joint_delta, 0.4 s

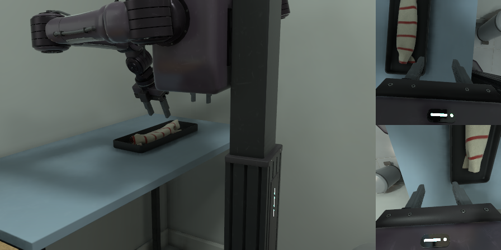R joints 70 115 -83 124 -76 1 18, 246 -484 147, 0 0 -100, 99 -15 0, 59. L joints 84 -1 -97 103 -56 -9 91, 287 -212 144, -7 -46 -88, -99 15 0, 60. Torso joints 759. Base. Camera -403 1057 461, 40 -88 -24, -91 -42 -1

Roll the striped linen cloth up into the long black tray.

done
